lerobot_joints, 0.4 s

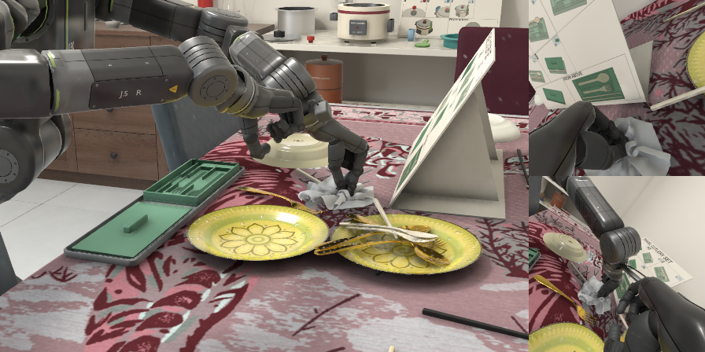R joints 49 78 -50 114 108 -36 -35, 461 -256 887, 21 27 -94, 57 74 34, 7, tips 18 31 106, 18 63 108, 7 43 74, -10 40 66, -21 39 59. L joints 80 -11 -92 54 39 -82 94, 586 -104 769, 0 0 -100, -93 -36 0, 0, tips 15 -41 125, 24 -50 126, 3 -46 125, -10 -43 56, -22 -42 51. Torso joints 227. Base. Camera 479 -1302 1197, -3 95 -32, 100 3 -1
{"right_j1.pos": 49.3, "right_j2.pos": 77.9, "right_j3.pos": -50.1, "right_j4.pos": 113.7, "right_j5.pos": 108.3, "right_j6.pos": -36.1, "right_j7.pos": -35.1, "right_grip.pos": 7, "right_thumb_x.pos": 17.9, "right_thumb_y.pos": 31.4, "right_thumb_z.pos": 106.0, "right_index_x.pos": 18.1, "right_index_y.pos": 63.0, "right_index_z.pos": 107.6, "right_middle_x.pos": 6.5, "right_middle_y.pos": 43.5, "right_middle_z.pos": 74.0, "right_ring_x.pos": -10.0, "right_ring_y.pos": 40.1, "right_ring_z.pos": 65.9, "right_little_x.pos": -21.3, "right_little_y.pos": 39.1, "right_little_z.pos": 59.1, "left_j1.pos": 79.9, "left_j2.pos": -11.0, "left_j3.pos": -92.4, "left_j4.pos": 54.2, "left_j5.pos": 39.1, "left_j6.pos": -81.6, "left_j7.pos": 93.6, "left_grip.pos": 0, "left_thumb_x.pos": 15.0, "left_thumb_y.pos": -40.5, "left_thumb_z.pos": 125.1, "left_index_x.pos": 24.4, "left_index_y.pos": -50.2, "left_index_z.pos": 125.7, "left_middle_x.pos": 3.2, "left_middle_y.pos": -45.8, "left_middle_z.pos": 124.9, "left_ring_x.pos": -10.4, "left_ring_y.pos": -42.6, "left_ring_z.pos": 56.1, "left_little_x.pos": -21.9, "left_little_y.pos": -42.0, "left_little_z.pos": 50.9, "t1.pos": 227.1, "forward.pos": 0.0, "left.pos": 0.0, "turn_left.pos": 0.0}

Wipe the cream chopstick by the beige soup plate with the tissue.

{"right_j1.pos": 49.3, "right_j2.pos": 78.0, "right_j3.pos": -50.1, "right_j4.pos": 113.7, "right_j5.pos": 108.5, "right_j6.pos": -36.0, "right_j7.pos": -35.2, "right_grip.pos": 7, "right_thumb_x.pos": 18.0, "right_thumb_y.pos": 30.6, "right_thumb_z.pos": 106.6, "right_index_x.pos": 18.1, "right_index_y.pos": 63.0, "right_index_z.pos": 107.6, "right_middle_x.pos": 6.5, "right_middle_y.pos": 43.7, "right_middle_z.pos": 73.3, "right_ring_x.pos": -10.1, "right_ring_y.pos": 40.0, "right_ring_z.pos": 65.3, "right_little_x.pos": -21.0, "right_little_y.pos": 39.1, "right_little_z.pos": 59.1, "left_j1.pos": 80.2, "left_j2.pos": -6.4, "left_j3.pos": -92.0, "left_j4.pos": 62.3, "left_j5.pos": 38.9, "left_j6.pos": -84.7, "left_j7.pos": 95.6, "left_grip.pos": 0, "left_thumb_x.pos": 17.2, "left_thumb_y.pos": -60.3, "left_thumb_z.pos": 117.5, "left_index_x.pos": 21.2, "left_index_y.pos": -41.2, "left_index_z.pos": 122.2, "left_middle_x.pos": 4.8, "left_middle_y.pos": -39.2, "left_middle_z.pos": 121.0, "left_ring_x.pos": -10.1, "left_ring_y.pos": -42.2, "left_ring_z.pos": 56.2, "left_little_x.pos": -21.4, "left_little_y.pos": -41.7, "left_little_z.pos": 50.4, "t1.pos": 227.1, "forward.pos": 0.0, "left.pos": -0.1, "turn_left.pos": 0.0}
